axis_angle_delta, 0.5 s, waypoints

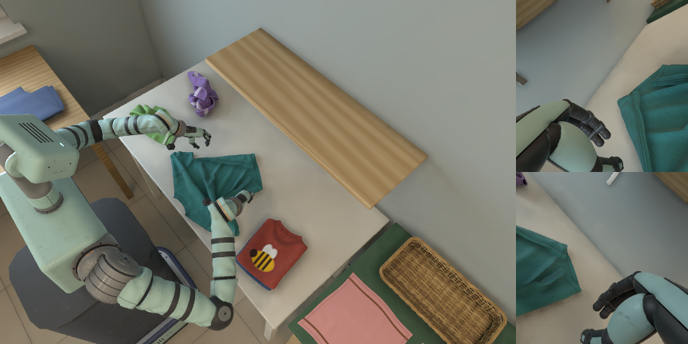R 505 -184 115, 12 9 -99, 98 15 13, 24, tips 13 21 104, 18 58 105, 4 58 106. L 543 119 116, 10 -11 -99, -92 37 -14, 24, tips 13 -21 104, 17 -58 105, 4 -58 105. Base. Camera 176 -643 1276, 34 39 -86, 76 -65 0

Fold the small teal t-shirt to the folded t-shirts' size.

right position: 1.6 1.6 0.2; rotation: -0.14 -0.08 0.99 6.3; thumb: 0.0 0.0 0.0; index: 0.0 0.1 0.0; middle: 0.0 0.0 0.0
left position: 2.0 -3.6 0.3; rotation: 0.10 -0.09 -0.99 8.0; gripper: 2.4; thumb: 0.0 0.0 0.0; index: 0.0 -0.1 0.0; middle: 0.0 0.0 0.0
base: 0.0 0.0 0.0
